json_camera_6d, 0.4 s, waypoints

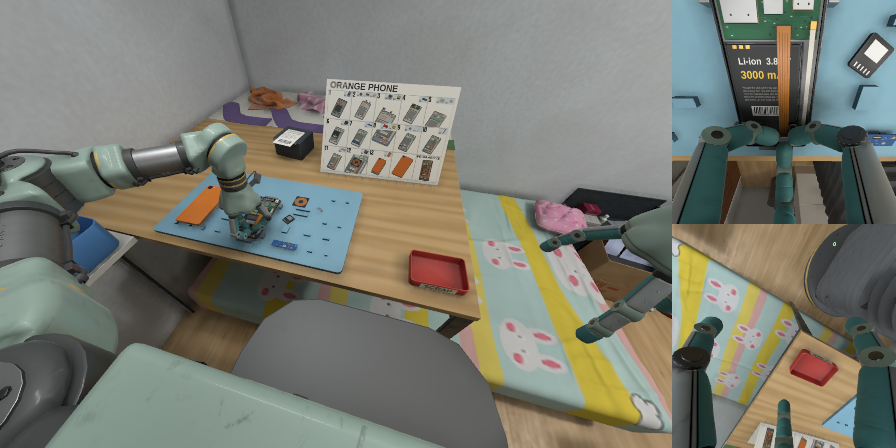R 377 95 321, 0 66 75, -97 -19 17, 142, tips 0 -82 147, 71 41 147, -71 41 147. L -235 20 613, -3 73 69, 96 -17 21, 9, tips 0 14 133, 12 -8 133, -8 -4 133. Base. Camera 501, 0 -66 -75
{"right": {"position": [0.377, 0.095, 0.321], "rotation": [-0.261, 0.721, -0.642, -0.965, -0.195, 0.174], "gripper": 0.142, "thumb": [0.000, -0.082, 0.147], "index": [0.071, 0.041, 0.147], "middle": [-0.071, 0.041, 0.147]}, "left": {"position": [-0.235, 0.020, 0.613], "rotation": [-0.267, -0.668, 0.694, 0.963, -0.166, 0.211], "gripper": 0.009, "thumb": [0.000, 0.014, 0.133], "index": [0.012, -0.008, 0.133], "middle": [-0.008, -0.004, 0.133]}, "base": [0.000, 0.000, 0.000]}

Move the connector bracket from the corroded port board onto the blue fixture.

{"right": {"position": [0.377, 0.095, 0.321], "rotation": [-0.261, 0.721, -0.642, -0.965, -0.195, 0.174], "gripper": 0.142, "thumb": [0.000, -0.082, 0.147], "index": [0.071, 0.041, 0.147], "middle": [-0.071, 0.041, 0.147]}, "left": {"position": [-0.232, 0.015, 0.610], "rotation": [-0.280, -0.666, 0.691, 0.960, -0.176, 0.219], "gripper": 0.000, "thumb": [0.000, 0.008, 0.130], "index": [0.007, -0.003, 0.129], "middle": [-0.003, -0.002, 0.129]}, "base": [0.000, 0.000, 0.000]}
